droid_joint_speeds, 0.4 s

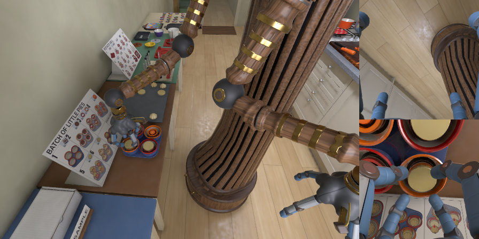R joints -12 21 -14 62 5 -82 -1, 644 -29 80, 0 0 -100, 91 41 0, 58, tips 0 -38 179, 39 0 179, 0 40 179, -39 0 178. L joints -23 26 128 121 -20 -103 53, 110 590 223, 0 0 -100, 97 -25 0, 195, tips 0 110 179, 110 0 179, 0 -110 179, -110 0 179. Torso joints 707. Base. Camera 580 623 841, -23 -66 -72, -94 34 -1

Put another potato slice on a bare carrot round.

[0.27, -0.29, 0.07, 0.46, -0.08, -0.18, -0.30, 0.64, 0.000, -0.004, 0.000, 0.002, 0.000, 0.000, 0.000, 0.004, 0.000, -0.005, 0.000, 0.002, 0.00, 0.00, 0.00, 0.00, 0.00, 0.00, 0.00, 0.00, 0.000, 0.000, 0.000, 0.000, 0.000, 0.000, 0.000, 0.000, 0.000, 0.000, 0.000, 0.000, 0.000, 0.000, 0.000, 0.000]
